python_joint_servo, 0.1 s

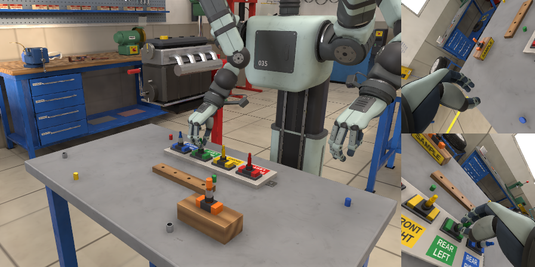R joints 127 -12 44 129 57 23 52, 408 -58 62, 2 0 -100, 98 -19 2, 6, tips 12 31 104, 20 50 105, 5 49 105, -8 36 47. L joints 146 9 -44 124 -46 2 -44, 432 349 153, -1 0 -100, -97 26 1, 22, tips 12 -22 105, 20 -56 105, 5 -56 105, -9 -34 55. Torso joints 768. Base. Camera 1074 538 411, -70 -63 -34, -67 74 0
right.servo_j([2.214, -0.209, 0.762, 2.243, 0.991, 0.405, 0.910])
right.gripper.move(0.006)
right.move_thumb(0.012, 0.031, 0.104)
right.move_index(0.020, 0.050, 0.105)
right.move_middle(0.005, 0.049, 0.105)
right.move_ring(-0.008, 0.036, 0.047)
left.servo_j([2.553, 0.149, -0.768, 2.168, -0.803, 0.031, -0.760])
left.gripper.move(0.022)
left.move_thumb(0.012, -0.022, 0.105)
left.move_index(0.020, -0.056, 0.105)
left.move_middle(0.005, -0.056, 0.105)
left.move_ring(-0.009, -0.034, 0.055)
torso.move(0.768)
base.move(0.000, 0.000, 0.000)

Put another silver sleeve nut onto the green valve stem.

right.servo_j([2.199, -0.219, 0.785, 2.221, 1.039, 0.360, 0.969])
right.gripper.move(0.000)
right.move_thumb(0.013, 0.040, 0.101)
right.move_index(0.019, 0.045, 0.103)
right.move_middle(0.005, 0.046, 0.103)
left.servo_j([2.555, 0.148, -0.768, 2.166, -0.803, 0.027, -0.757])
left.gripper.move(0.021)
left.move_thumb(0.013, -0.022, 0.105)
left.move_middle(0.005, -0.055, 0.105)
torso.move(0.767)
